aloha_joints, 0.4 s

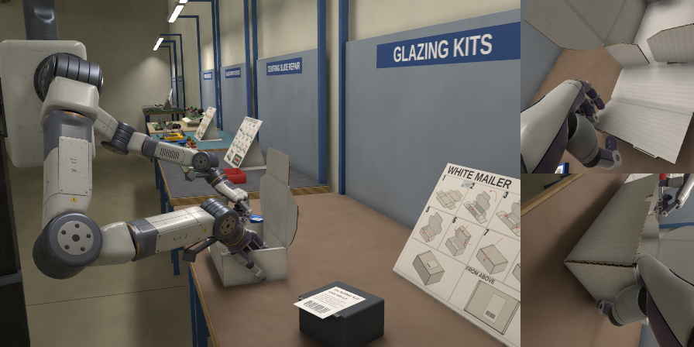R joints -17 33 -3 111 47 -46 -78, 447 -292 19, 54 -26 -80, 33 94 -8, 5, tips 15 35 123, 20 55 124, 4 56 124, -13 56 122, -27 56 109. L joints 51 33 -76 84 70 -37 -18, 561 60 41, 5 -6 -100, -48 87 -8, 28, tips 15 -17 107, 16 -77 108, 6 -44 74, -10 -40 67, -22 -39 60. Torso joints 847. Base. Camera -102 -1285 480, 48 86 -18, 87 -49 -3
[0.886, 0.581, -1.330, 1.460, 1.224, -0.654, -0.313, 0.29, 0.015, -0.017, 0.107, 0.016, -0.077, 0.108, 0.006, -0.044, 0.074, -0.010, -0.040, 0.067, -0.022, -0.039, 0.060, -0.296, 0.582, -0.047, 1.946, 0.819, -0.795, -1.354, 0.05, 0.015, 0.035, 0.123, 0.020, 0.055, 0.124, 0.004, 0.056, 0.124, -0.013, 0.056, 0.122, -0.027, 0.056, 0.109, 0.847, 0.000, 0.000, 0.000]

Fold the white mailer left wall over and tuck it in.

[0.901, 0.528, -1.341, 1.496, 1.124, -0.685, -0.173, 0.26, 0.021, -0.020, 0.104, 0.016, -0.077, 0.107, 0.006, -0.044, 0.074, -0.010, -0.040, 0.067, -0.021, -0.039, 0.060, -0.283, 0.574, -0.058, 1.929, 0.814, -0.798, -1.353, 0.00, 0.017, 0.052, 0.117, 0.020, 0.050, 0.122, 0.004, 0.055, 0.124, -0.013, 0.055, 0.121, -0.027, 0.057, 0.109, 0.846, 0.000, 0.000, 0.000]
